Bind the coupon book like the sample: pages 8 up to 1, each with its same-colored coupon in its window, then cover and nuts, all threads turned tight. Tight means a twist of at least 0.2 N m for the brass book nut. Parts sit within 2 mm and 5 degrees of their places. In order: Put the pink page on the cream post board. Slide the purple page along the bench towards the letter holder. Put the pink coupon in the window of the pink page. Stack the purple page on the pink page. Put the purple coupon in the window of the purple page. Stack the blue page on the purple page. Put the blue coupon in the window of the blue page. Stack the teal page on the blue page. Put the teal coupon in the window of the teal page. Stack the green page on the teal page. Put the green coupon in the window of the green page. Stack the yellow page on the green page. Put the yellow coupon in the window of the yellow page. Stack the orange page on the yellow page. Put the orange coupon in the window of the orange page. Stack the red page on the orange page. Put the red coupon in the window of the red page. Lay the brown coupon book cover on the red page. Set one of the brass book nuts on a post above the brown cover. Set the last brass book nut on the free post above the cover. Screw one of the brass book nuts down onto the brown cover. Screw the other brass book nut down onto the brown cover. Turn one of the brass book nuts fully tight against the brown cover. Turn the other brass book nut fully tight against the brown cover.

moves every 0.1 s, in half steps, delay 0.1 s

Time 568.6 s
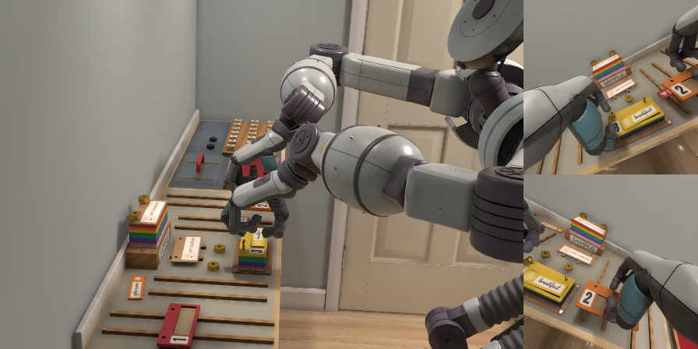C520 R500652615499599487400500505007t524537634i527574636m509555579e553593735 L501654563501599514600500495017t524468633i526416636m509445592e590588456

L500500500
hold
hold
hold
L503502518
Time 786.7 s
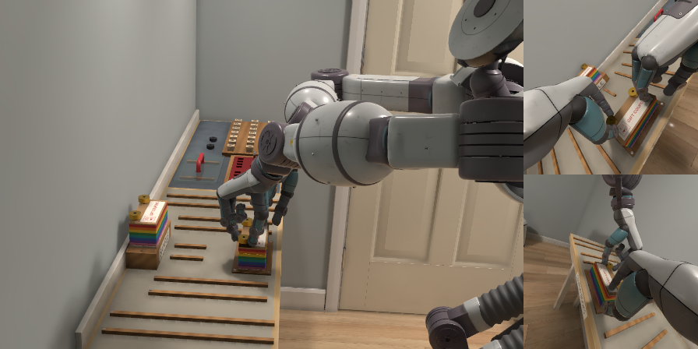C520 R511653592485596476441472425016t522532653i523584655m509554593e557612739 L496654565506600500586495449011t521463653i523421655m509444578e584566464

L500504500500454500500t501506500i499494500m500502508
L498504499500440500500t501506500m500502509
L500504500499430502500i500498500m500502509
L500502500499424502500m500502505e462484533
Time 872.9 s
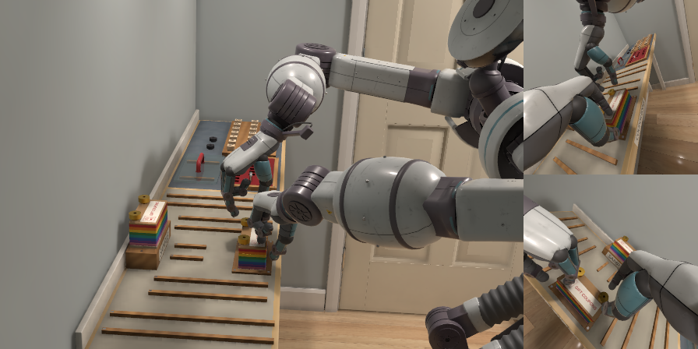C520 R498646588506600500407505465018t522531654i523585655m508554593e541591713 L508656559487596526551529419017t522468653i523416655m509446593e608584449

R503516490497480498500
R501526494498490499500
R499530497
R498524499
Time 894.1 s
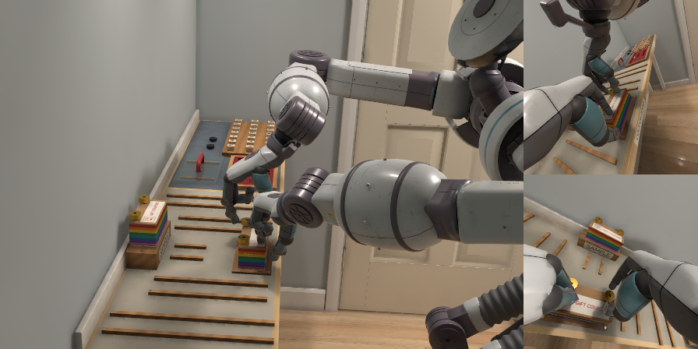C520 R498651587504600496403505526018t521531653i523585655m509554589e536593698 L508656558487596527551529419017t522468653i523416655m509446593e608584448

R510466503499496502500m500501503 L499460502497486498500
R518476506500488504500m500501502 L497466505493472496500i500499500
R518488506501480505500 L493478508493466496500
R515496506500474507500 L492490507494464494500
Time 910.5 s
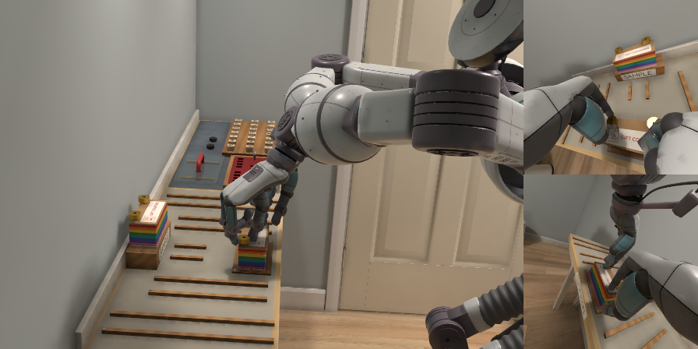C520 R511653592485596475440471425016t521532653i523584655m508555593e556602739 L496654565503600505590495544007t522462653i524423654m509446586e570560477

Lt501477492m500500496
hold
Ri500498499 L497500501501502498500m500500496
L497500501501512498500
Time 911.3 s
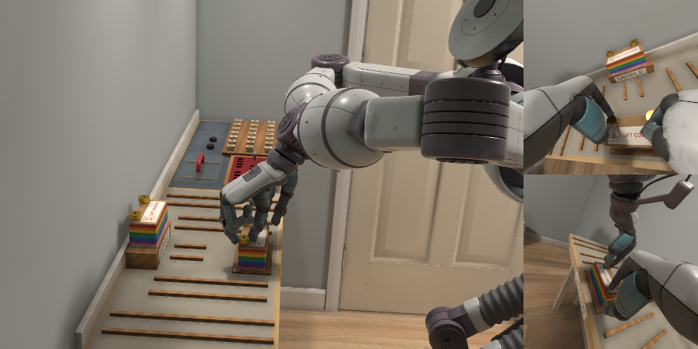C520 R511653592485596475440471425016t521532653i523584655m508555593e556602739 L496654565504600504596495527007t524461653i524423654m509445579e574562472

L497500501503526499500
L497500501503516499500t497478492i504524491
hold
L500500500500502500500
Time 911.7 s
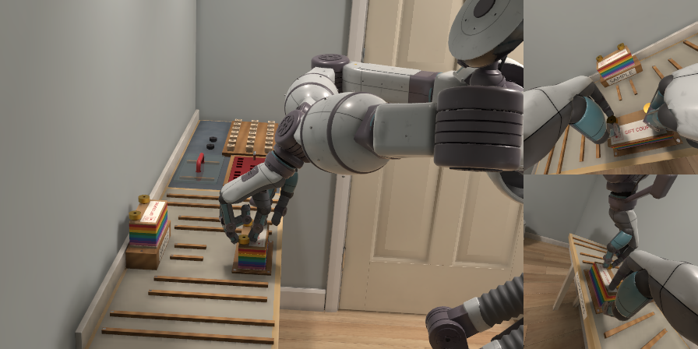C520 R511653592485596475440471425017t521532653i523584655m508555593e556602739 L496654565505600504599495513007t525461653i524423654m509445579e577564470

hold
hold
L497500501501512498500
L497500501500524500500
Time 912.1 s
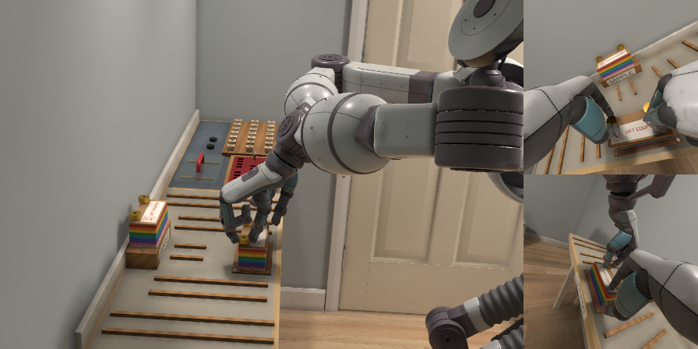C520 R511653592485596475440471425017t521532653i523584655m508555593e556602739 L496654565505600504599495512007t524461652i524423654m509445579e577564470

L500500500500528500500
L500500500501530498500
L499500502501530498500e515518483
L499500502500526500500t496478492
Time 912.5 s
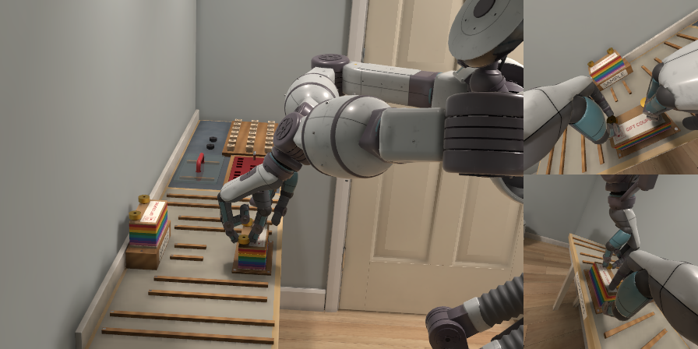C520 R511653592485596475440471425016t521532653i523584655m508555593e556602739 L496654565506600503600495493007t525461652i523423654m509445579e580565467

L500500500503516499500
hold
L500500500500504500500t493478492
hold
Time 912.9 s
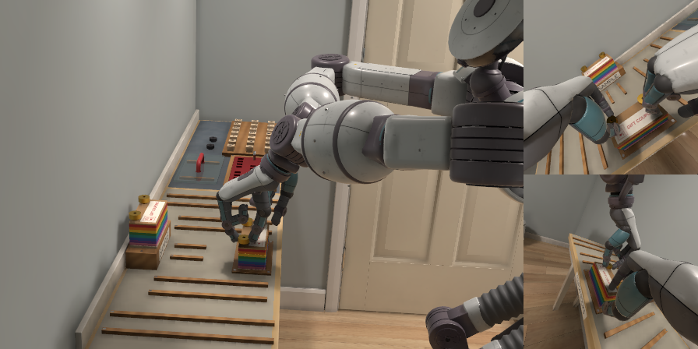C520 R511653592485596475440471425016t521532653i523584655m508555593e556602739 L496654565506600503598495481007t526461652i523423654m509445579e581567465

hold
hold
L500502500501510498500
L499502497501516498500
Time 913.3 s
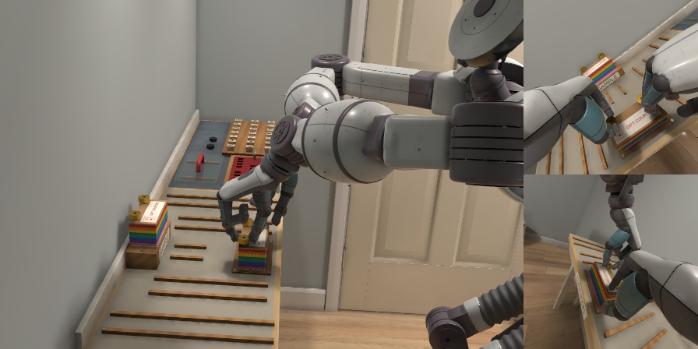C520 R511653592485596475440471425017t521532653i522585655m508555593e556602739 L496654566506600502598495480006t522461652i524424654m509445579e581567465

L497500494500512500500
hold
Ri501496499
hold
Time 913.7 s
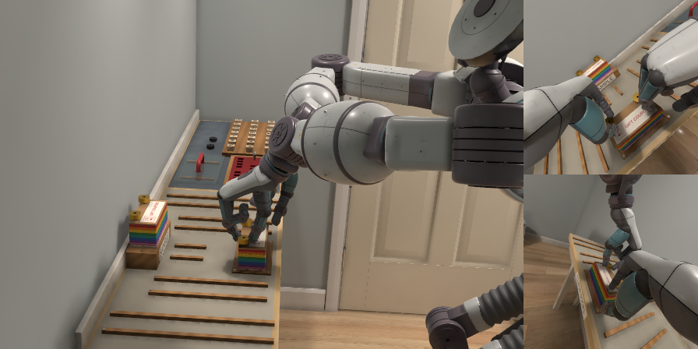C520 R511654592485596475440471425017t521532653i523585655m508555593e556602739 L496654566506600502596495473006t522460652i524425654m509445579e582568465

hold
hold
Ri500495499
hold
hold
Ri501494499 L498502499500500500500
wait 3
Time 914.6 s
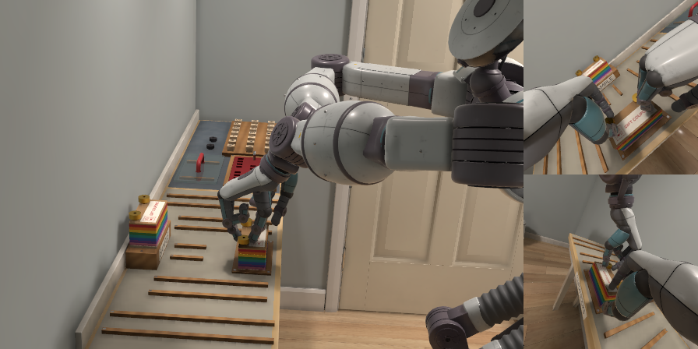C520 R511654592485596475440471425017t521532653i523585655m508555593e556602739 L496654566505600503596495473005t521460652i524425654m509445579e582567465

hold
L498502499
Ri500494499
hold
Ri500493499
Lt500481494i503519493
L497500494t500491498i502509498
L496500491498500499500t500501500i500499500
L496500491
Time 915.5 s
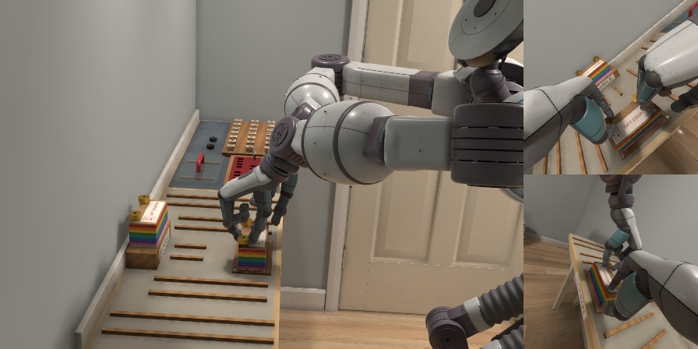C520 R511653592485596475440471425017t521532653i523584655m508555593e556602739 L496654566505600502596495473006t521461652i524425654m509445579e582567465

Ri501493499
Lt498500499i499500499
hold
L498502496500492500500t498502500i499498500
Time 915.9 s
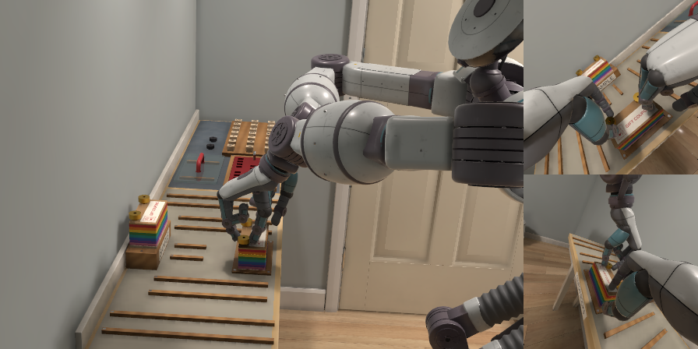C520 R511653592485596475440471425017t521532653i523584655m508555593e556602739 L496654566506600502596495473010t521463652i524422654m509445579e582567465

L498502496500482500500t498502500
L499502497500468500500i500499500
L499500497500454500500
L498500499500454500500
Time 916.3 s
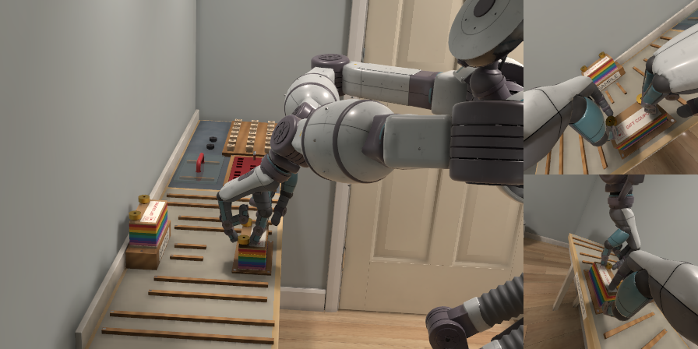C520 R511653592485596475440471425016t521532653i523584655m508555593e556602739 L496654565506600503599495486013t520465652i523420654m509445579e581566466

L500500500498462499500t501500500
L500502500498474499500
L498500499500482500500i500501500e488502509
L498500499500490500500
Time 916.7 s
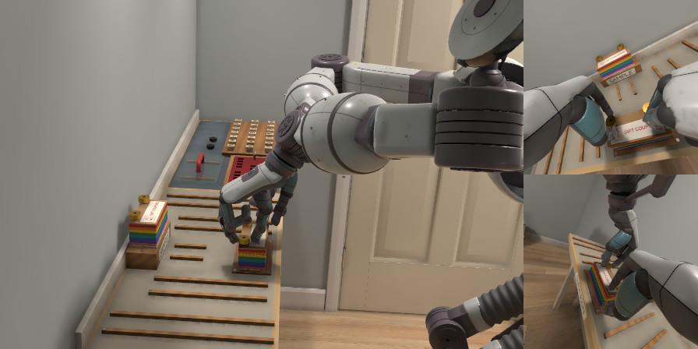C520 R511653592485596475440471425016t521532653i523584655m508555593e556602739 L496654565505600505599494514013t520465652i523420654m509445579e577563470

L500502500
hold
hold
hold
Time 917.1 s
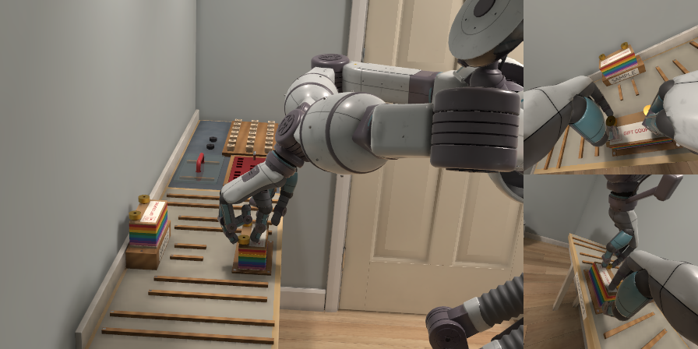C520 R511653592485596475440471425016t521532653i523584655m508555593e556602739 L496654565505600505598494519012t520465652i523421654m509445579e576564470

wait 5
Lt501501501i499496501m499501514
Lt501498501
L498502499498500499500t501497501
Lt501496500i500499500
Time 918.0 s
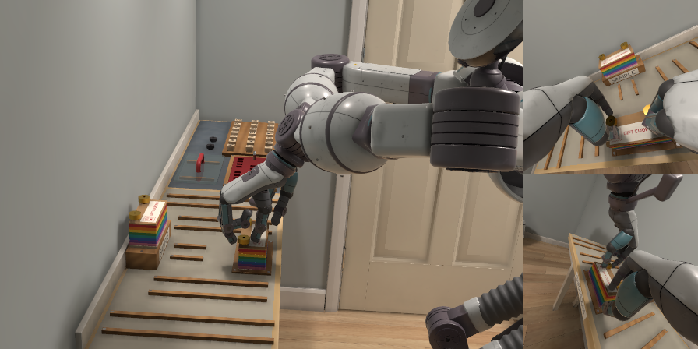C520 R511653592485596475440471425016t521532653i523584655m508555593e556602739 L496654565505600505598494519013t521465653i523417655m508446591e576564471

Lt500495500
Lt500499500i500501500
Ri500495498 Lt501492498i501509498m500500499
Lt502482494i503519495m500500496
Lt503471489i504527490
L497500501500508500500t503470489i504526490m500500496
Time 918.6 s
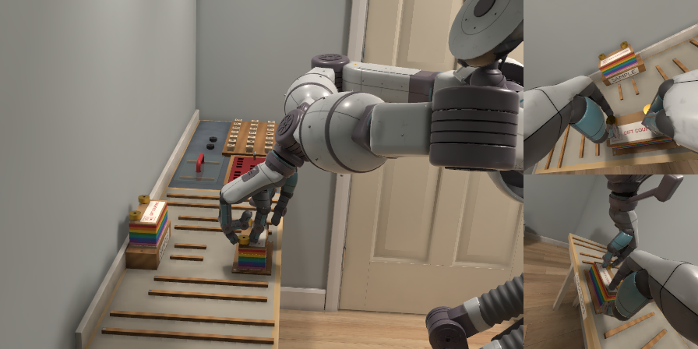C520 R511654592485596475440471425017t521532653i523584654m508555593e556602739 L496654565505600504598494519008t521461653i524421654m508446591e575564471

Ri500494499 L497500501501514503500m500500496
Ri500494500 L498500499501510503500
Lm500500496
Lm500500496
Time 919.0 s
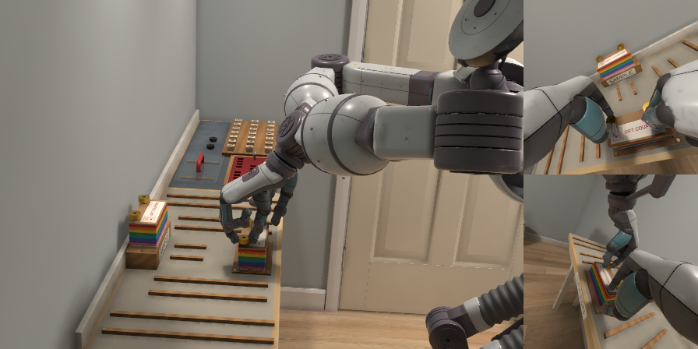C520 R511653592485596475440471425016t521532653i523584655m508555593e556602739 L496654565504600504599495512006t522460653i524422654m508446586e577565469

hold
L497500501501504498500m500500496
L497500501501514498500
L497500501500524500500
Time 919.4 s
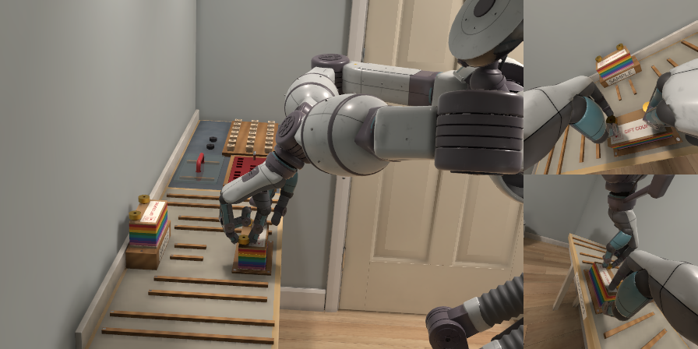C520 R511653592485596475440471425016t521532653i523584655m508555593e556602739 L496654565505600504599495511006t522460653i524422654m508445582e577565469

L497500501500518500500m500499498
L497500501500508500500
hold
Ri500495499
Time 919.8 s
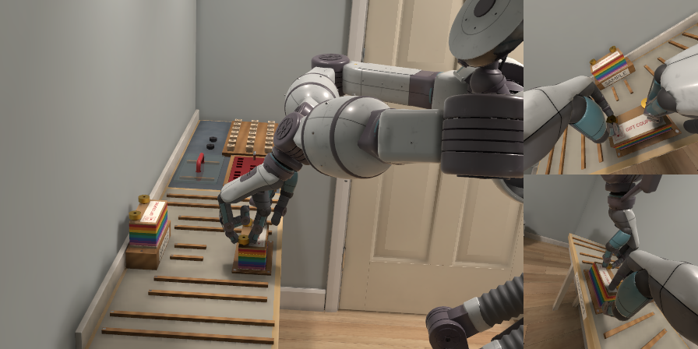C520 R511653592485596475440471425016t521532653i523583655m508555593e556602739 L496654565506600503600494500007t524460653i524422654m508445579e579565468

hold
L497500501500508500500
Ri500496499 L497500501500514500500
Lt499471489i505526490
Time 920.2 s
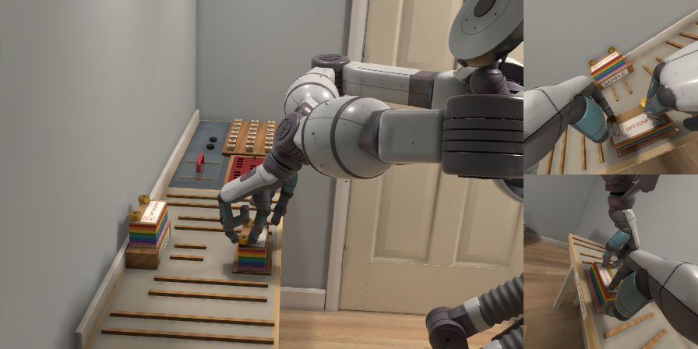C520 R511653592485596475440471425016t521532653i523583655m508555593e556602739 L496654565506600503600494497007t525460653i524422654m508444579e579565468

L497500501502504501500
hold
Lt497471489
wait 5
L498500503500508500500
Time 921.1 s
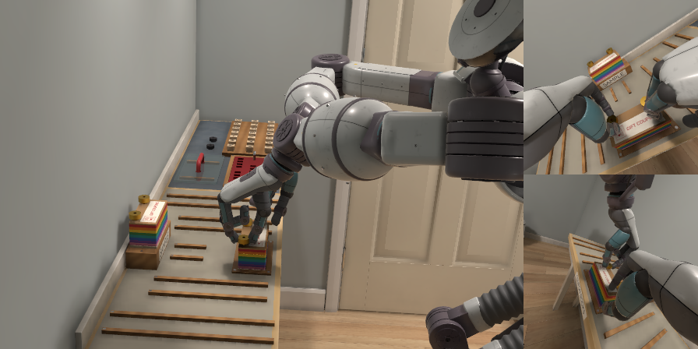C520 R511653592485596475440471425016t521532653i523584655m508555593e556602739 L496654565505600503600495494007t525460653i525422654m508444579e580566467

L498500503500514500500t496471489
L497500501500512500500
Ri500496499
hold
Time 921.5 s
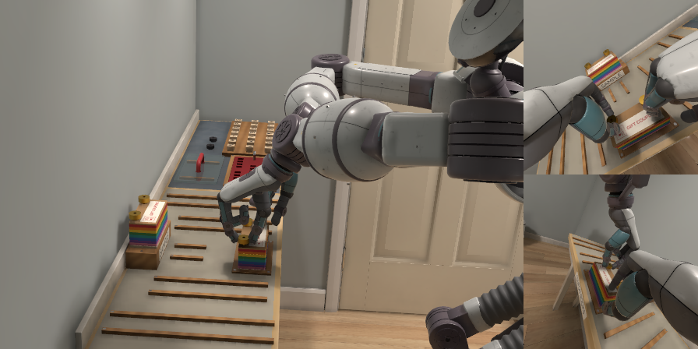C520 R511653592485596475440471425016t521532653i523583655m508555593e556602739 L496654565505600503599495489007t525460653i525422654m508444579e581566466

hold
Ri500496499
hold
Lt495471489
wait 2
Lt497485495i502514496
R500506500t500499500i500497499 Lt501500500i500501500
R500492500i500497500 Lt500501500i500499500
R497474501
R492458498505506496500i500501500 Lt499500500i500499500
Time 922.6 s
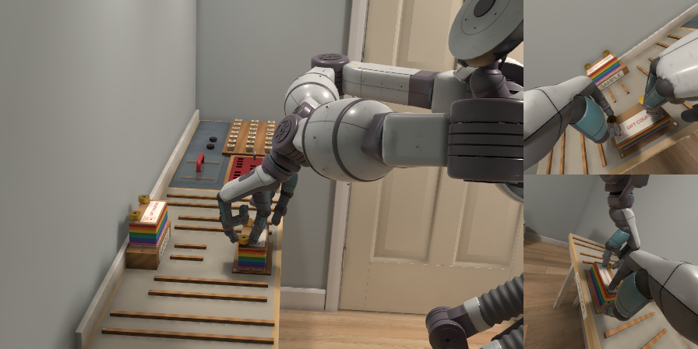C520 R511653592485596476440472425016t521532653i523582654m508555593e556601739 L496654565505600503599495488010t526463653i524421654m508444579e581566466

R488456493509514492500i499503500 L500498500t499499500i500500499
R476472486516524484500e467444449 L500484500t499501500i500498500
R463488483521532480500i500502501 L501470498i500497500
R459496483522536478500 L507468495500504500500t500501499
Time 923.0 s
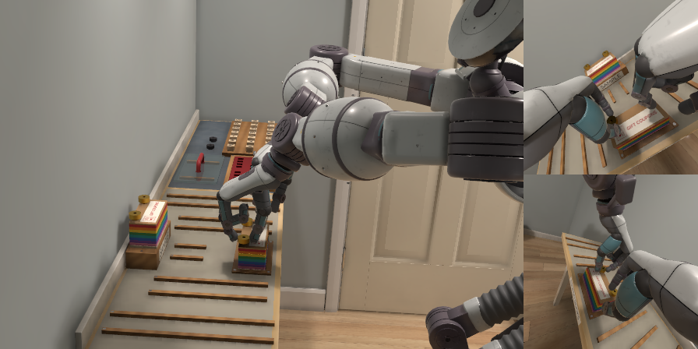C520 R507645591491599486429484432017t521531653i523584654m508555593e550590729 L496651565505600503599495488012t525464653i524419654m508444579e582564466

R461500484519534479500 L516476493501512503500t498504500i499498501m500501506
R464502486515528483500 L521486491502524508500t497503500m500500507
R469506486510520487500 L525496489502534513500t497503500m500499509e549538459
R480520491504510493500e488494470 L525500489505540515500i499500500m500500504
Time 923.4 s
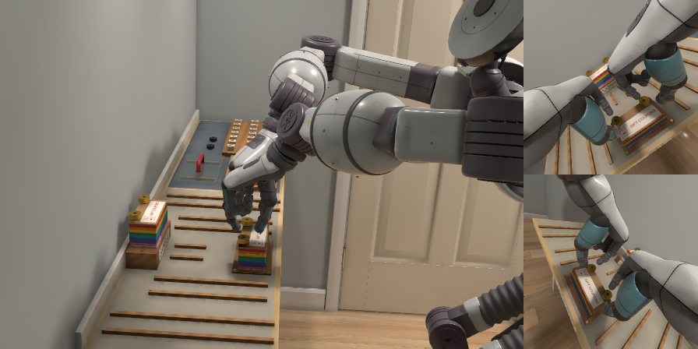C520 R500645588505600498414503449018t521531653i523585655m508555593e543585716 L499647563502600503597499475016t523467653i523417655m508445584e589568460

R490532497e494510490 L522500490508544514500t499501500m500500503
R497530501e497518498 L522502490510546515500m500500503
R499524502e498512499 L521502491511546513500t499500500
R499510502e500506500 L520502489512546512500m500500503
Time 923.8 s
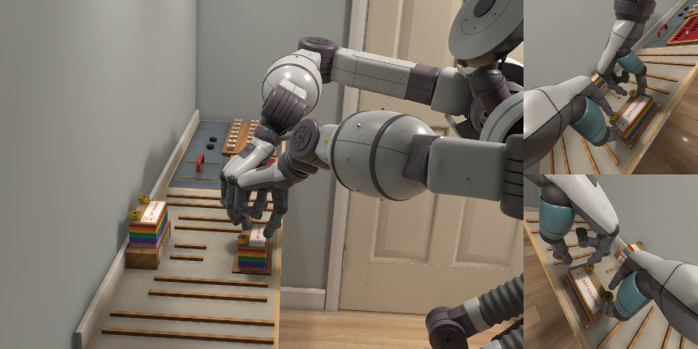C520 R498651587507600499413506451018t521531653i523584655m508555593e542587714 L503647561493599508585510449017t522468653i523416655m508445588e599576453

R500502500e499502497 L519502488513544510500m500500502
L519512488514542508500m500500502
L515516490514542508500m500501502
L508528493510530506500
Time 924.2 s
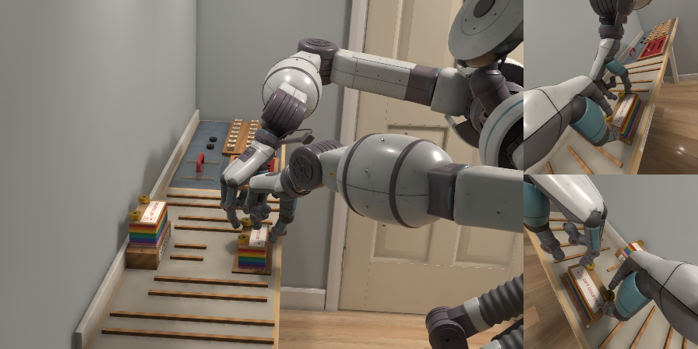C520 R498652587506600499413505451018t521531653i523584655m508555593e542587715 L508648559488597520560523423017t521468653i523416655m509445592e609586448

L504540498506514501500
Rt500501500 L502540501
L499528502
Rt500501500 L500514500
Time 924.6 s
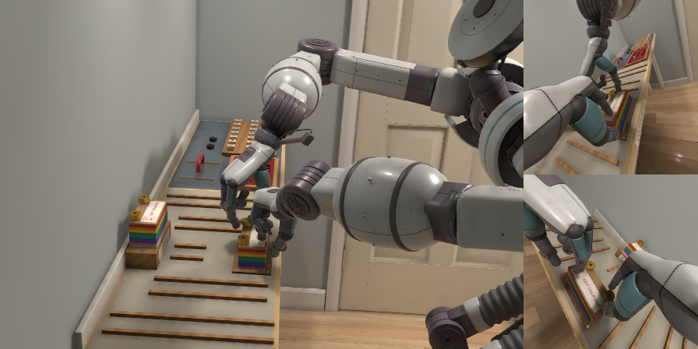C520 R498652587506600499413505451018t521531653i523584655m508555593e542587715 L508655559489596525551527419016t521468653i523416655m509446593e608588448

hold
hold
hold
hold
hold
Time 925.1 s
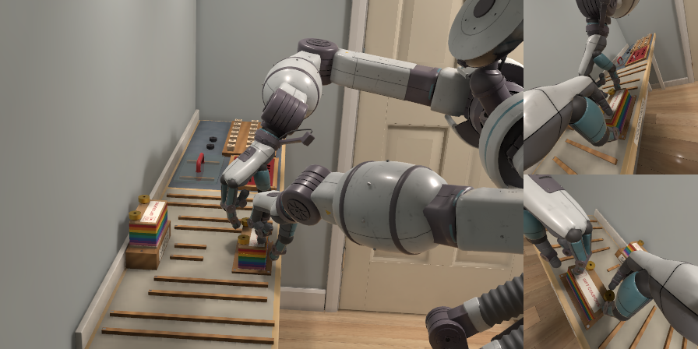C520 R498652587506600499413505451017t521532653i523584655m508555593e542587715 L509656559488596526551528419017t521468653i523416655m509446593e608588448

Rt500501500i500497500
R498500499502500501500t500505500i500494500
Ri500494500
Ri501493500
R500502500t500499500i501493500
Rt500505499i501494498
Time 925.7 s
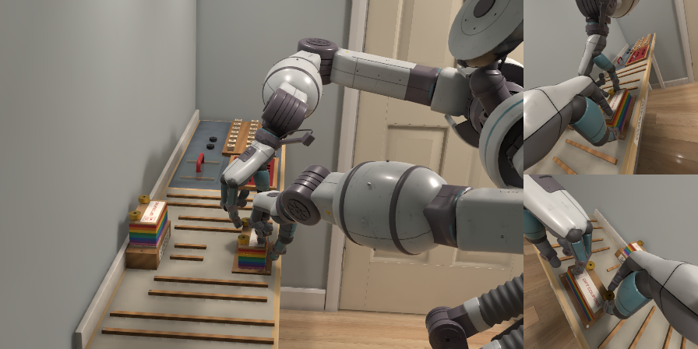C520 R498652587506600500413505451011t521535653i523579655m508555593e542587714 L509656559488596526551528419017t521468653i523416655m509446593e608588448

Rt501515496i502485495m500500497 Li500500501
Rt503525492i504476490m500499496
R500502500501502498500t503527491i505474490
R500500500500508500500t503523493i504477492m500500496
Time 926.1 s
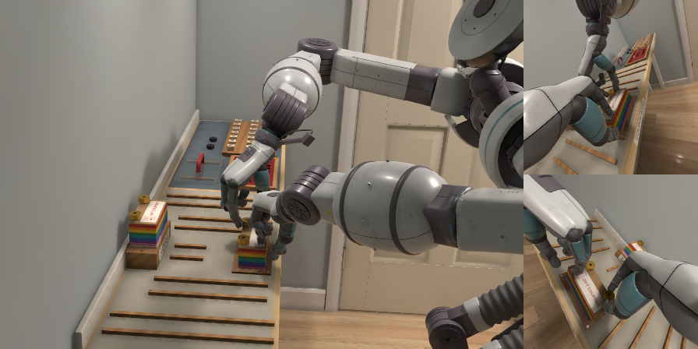C520 R498652587506600500413505451008t521537653i524577655m508555590e542587714 L509656559488596526551528419017t521468653i523416655m509446593e608588448

R500500500500514500500t504525492i504475491m500500496
Rt504526492i503474490m500500496
R500500500500504500500t505526492m500500496
Rm500500496 L499508502i500500499
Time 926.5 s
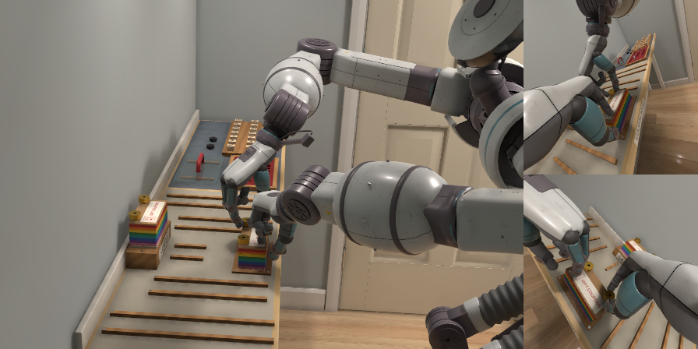C520 R498652587506600499410505457007t520537653i525576655m508554586e542587713 L509656559488596526551528419016t521468653i523416655m509446593e608588448

hold
R498500499500502500500t506526492m500500496
R500500500500514500500
R500500500500524500500
